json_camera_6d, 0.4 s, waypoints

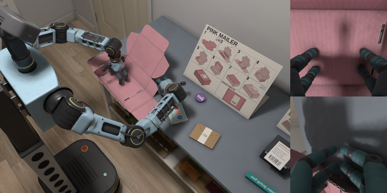R 85 -62 1488, -29 -21 94, 28 92 29, 4, tips 18 -10 131, 19 10 131, -19 10 131, -19 -10 131. L -146 -112 1550, 4 60 80, -60 -63 50, 72, tips 19 44 131, 19 -44 131, -19 -44 131, -19 44 131. Base. Camera 1981, -4 -60 -80
{"right": {"position": [0.085, -0.062, 1.488], "rotation": [0.918, -0.340, 0.206, 0.276, 0.918, 0.286], "gripper": 0.004, "thumb": [0.018, -0.010, 0.131], "index": [0.019, 0.010, 0.131], "middle": [-0.019, 0.010, 0.131], "ring": [-0.019, -0.010, 0.131]}, "left": {"position": [-0.146, -0.112, 1.550], "rotation": [-0.800, 0.500, -0.333, -0.599, -0.626, 0.499], "gripper": 0.072, "thumb": [0.019, 0.044, 0.131], "index": [0.019, -0.044, 0.131], "middle": [-0.019, -0.044, 0.131], "ring": [-0.019, 0.044, 0.131]}, "base": [0.000, 0.000, 0.000]}

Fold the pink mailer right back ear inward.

{"right": {"position": [0.077, -0.054, 1.483], "rotation": [0.918, -0.339, 0.207, 0.275, 0.918, 0.286], "gripper": 0.004, "thumb": [0.018, -0.011, 0.131], "index": [0.019, 0.010, 0.131], "middle": [-0.019, 0.010, 0.131], "ring": [-0.019, -0.010, 0.131]}, "left": {"position": [-0.147, -0.105, 1.559], "rotation": [-0.797, 0.501, -0.337, -0.603, -0.623, 0.498], "gripper": 0.073, "thumb": [0.019, 0.042, 0.132], "index": [0.019, -0.045, 0.132], "middle": [-0.019, -0.045, 0.132], "ring": [-0.019, 0.043, 0.132]}, "base": [0.000, 0.000, 0.000]}
